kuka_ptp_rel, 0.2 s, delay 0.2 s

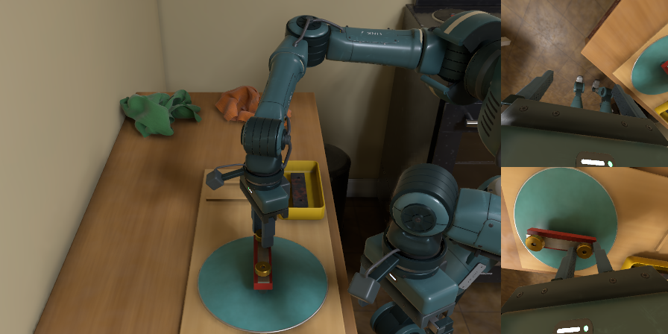R joints 96 33 -105 84 -84 80 -126, 526 -167 89, 0 0 -100, -7 -100 0, 33. L joints 98 36 -89 86 -83 97 -129, 514 174 193, 0 0 -100, 0 -100 0, 110. Torso joints 348. Base. Camera 874 495 752, -36 -74 -57, -90 44 -1

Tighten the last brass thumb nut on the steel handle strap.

R: PTP_REL {A1 0.02, A2 0.00, A3 -0.04, A4 0.00, A5 0.01, A6 -0.03, A7 0.86}
R: GRIP(19.9)
